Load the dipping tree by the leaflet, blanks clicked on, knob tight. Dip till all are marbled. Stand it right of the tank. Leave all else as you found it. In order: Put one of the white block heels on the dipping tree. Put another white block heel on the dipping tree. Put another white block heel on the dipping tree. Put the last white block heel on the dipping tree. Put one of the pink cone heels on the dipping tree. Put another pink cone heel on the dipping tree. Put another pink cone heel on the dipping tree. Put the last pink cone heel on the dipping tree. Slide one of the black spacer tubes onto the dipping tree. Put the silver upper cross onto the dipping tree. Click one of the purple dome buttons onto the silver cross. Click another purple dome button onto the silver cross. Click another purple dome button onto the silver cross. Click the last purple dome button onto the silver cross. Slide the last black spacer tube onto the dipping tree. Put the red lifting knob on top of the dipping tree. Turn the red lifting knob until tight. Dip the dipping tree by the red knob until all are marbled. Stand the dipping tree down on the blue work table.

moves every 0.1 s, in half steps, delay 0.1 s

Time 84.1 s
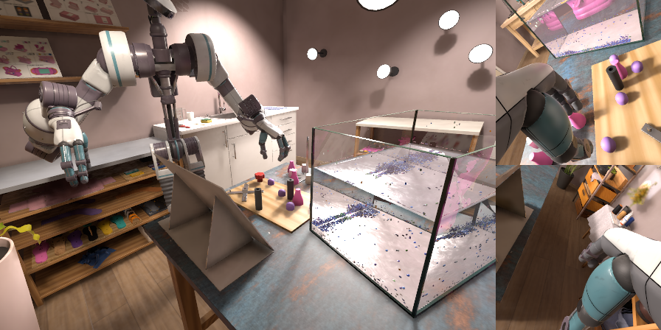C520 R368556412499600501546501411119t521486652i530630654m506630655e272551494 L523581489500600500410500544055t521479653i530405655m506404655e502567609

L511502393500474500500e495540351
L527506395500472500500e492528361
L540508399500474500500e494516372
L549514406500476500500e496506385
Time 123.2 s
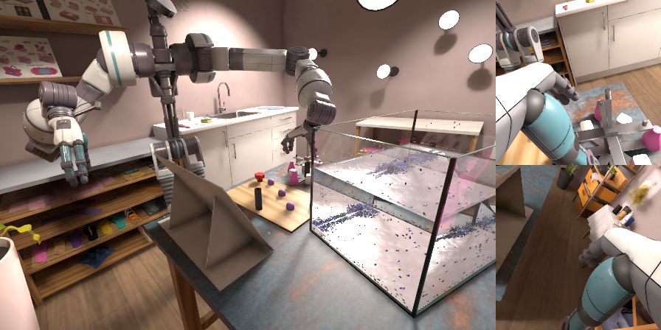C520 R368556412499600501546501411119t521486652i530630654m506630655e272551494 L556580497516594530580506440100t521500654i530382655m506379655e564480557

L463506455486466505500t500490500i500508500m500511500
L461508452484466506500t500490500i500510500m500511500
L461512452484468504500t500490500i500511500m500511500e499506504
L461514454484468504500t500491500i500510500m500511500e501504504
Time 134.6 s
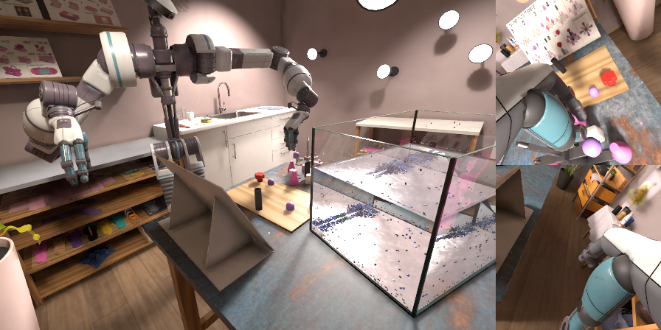C520 R368556412500600500546501411119t521486652i530630654m506630655e272551494 L547577517501600500562499578011t521456652i530426655m505424655e552468629

L424520436499492502500t500513501i500489500m501491499
L426532438499492502500t500513500i500489500m500490500
L429542443498492499500t500508500m500493500e526526437
L435556449498494499500t500504500
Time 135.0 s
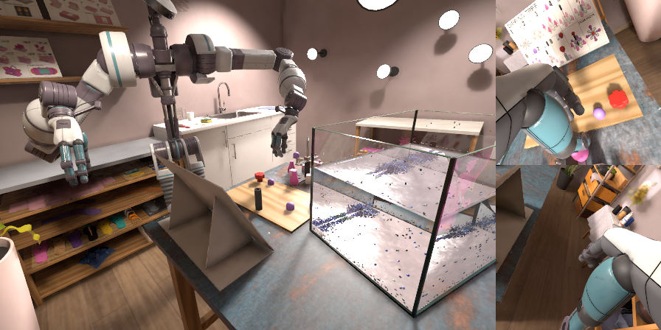C520 R369556412499600501546501411119t521486652i530630654m506630655e272551494 L531582503500600501557499582039t521472653i530413655m506412655e558473618

L446566454498494499500
L459584474
L478574483
L491546495
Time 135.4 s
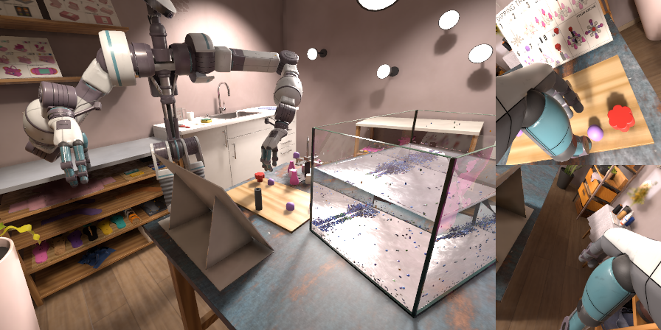C520 R368556412499600501546501411119t521486652i530630654m506630655e272551495 L521596495500600501554499584044t521474653i530410655m506410654e561480605

L498518501
L499502502500498500500
hold
L499502502500500500500
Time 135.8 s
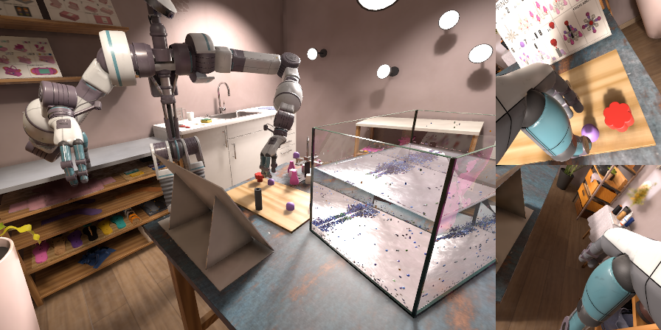C520 R368556412500600501546501411119t521486652i530630654m506630655e272550495 L520600494500600500554500584044t521474653i530410655m506410654e561481604

hold
hold
L501532498
L501558496t501497500i500502500m500502500
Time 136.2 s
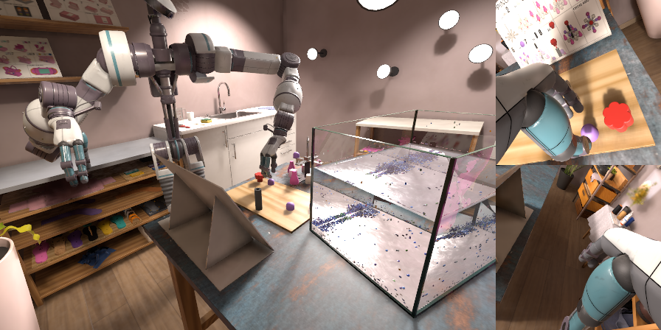C520 R368556412499600501546501411119t521486652i530630654m506630655e272550495 L521600494500600500554500584044t521474653i530410655m506410654e561482603

L501556498t501494500i500505500m500505500e507518469
L502530499i500505500
L502510499t500495500i500505500m500505500
L499502502t500496500i500505500m500505500
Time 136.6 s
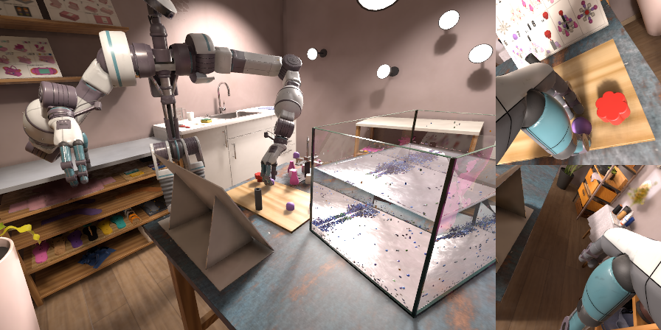C520 R368556412499600501546501411119t521486652i530630654m506630655e272551494 L521610494500600500554500584034t522469653i530415655m506414654e562485598

Li500505500m500505500
Lt500496500i500505500m500505500
Lt500501500i500501500m500505500
Lm500505500
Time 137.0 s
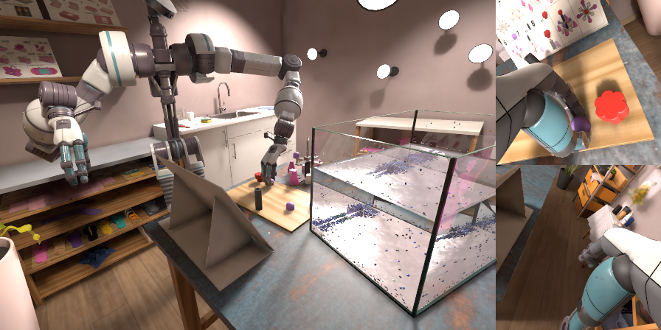C520 R368556412499600501546501411119t521486652i530630654m506630655e272551494 L521610494500600500554500584026t521466653i530419655m506420654e562485598

Lm500502500
Lt500493499i500505499m500500499
Lt500489498i500507498m500500499
Lt500492499i500505499
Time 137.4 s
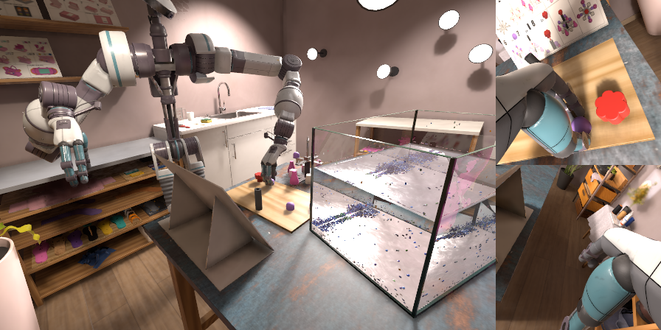C520 R368556412499600501546501411119t521486652i530630654m506630655e272551494 L521610494500600500554500584025t521467653i530420655m506422654e562485598

Lt501494499
L500492500t501494499
L504454499t501493498i499505498
L512414501499496502500t501491498i499506498m500502499
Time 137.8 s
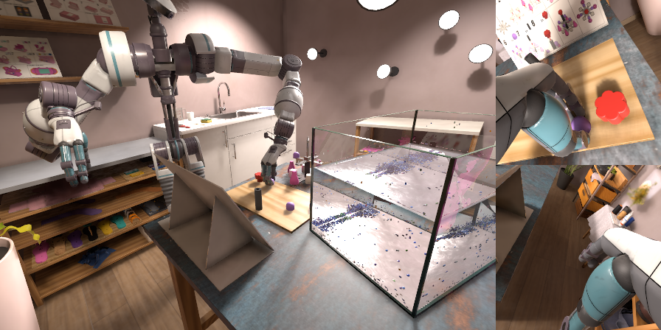C520 R368556412499600501546501411119t521486652i530630654m506630655e272551494 L521609494500600500554500584025t521466653i530420655m506422654e562483600

L530398504499490502500i500507498
L549406511500484500500t501490497m500503499
L572422511502478501500t501488497i500508498
L588440514502474501500
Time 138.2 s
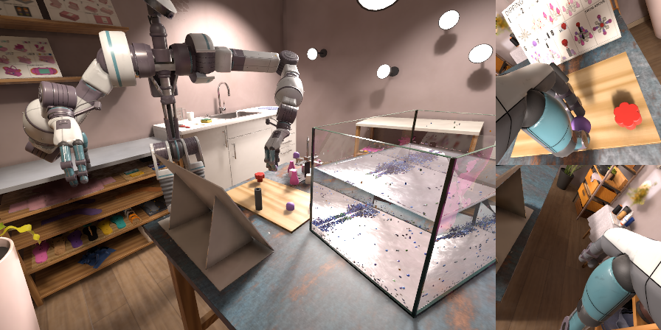C520 R368556412500600501546501411119t521486652i530630654m506630655e272551494 L529588495500600500546500589024t521465653i530420654m506422654e559475614

L600460515502470501500i499509498
L602474515500468500500
L586494513500474500500
L561510511500480500500
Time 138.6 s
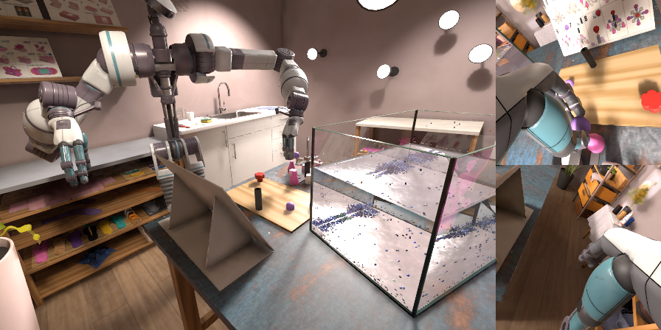C520 R368556412500600501546501411119t521486652i530630654m506630655e272551494 L549580498500600500526500597024t521465653i530420655m506422654e556471622

L530512504
L510504501
hold
hold
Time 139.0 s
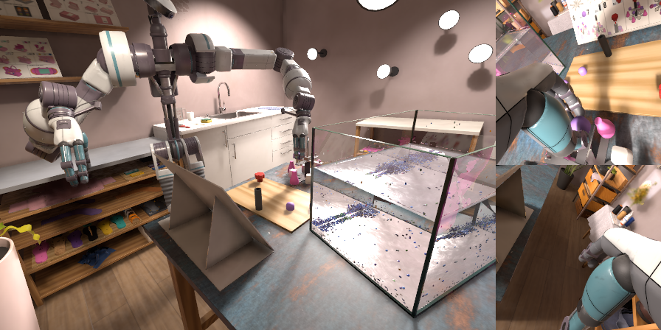C520 R368556412499600501546501411119t521486652i530630654m506630655e272551494 L555582499499600500520500598024t521465653i530420655m506422654e556471622

L499508502
L499514502
L500516500
L503514497
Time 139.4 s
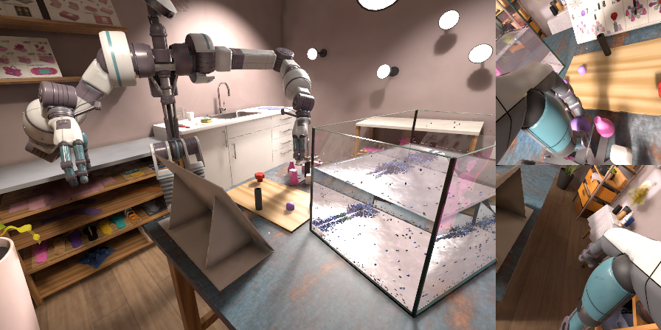C520 R368556412499600501546501411119t521486652i530630654m506630655e272551494 L555584500499600500520500598024t521465653i530420655m506422654e556472621

L502516499
L500514500
L498508501
hold
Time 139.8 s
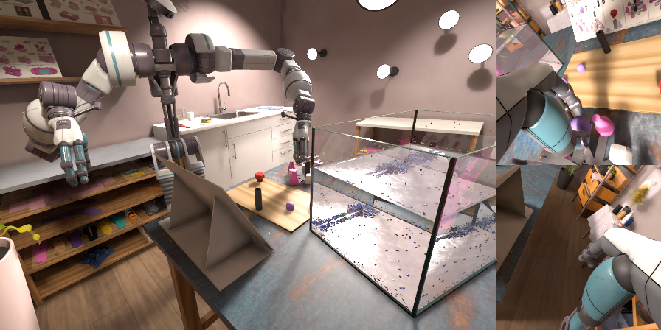C520 R368556412499600501546501411119t521486652i530630654m506630655e272551494 L555586499500600500520500598024t521465653i530420655m506422654e557473620

hold
hold
L500506500t501494499i500504499m500501500
L500510500t501500500i500501500m500501500
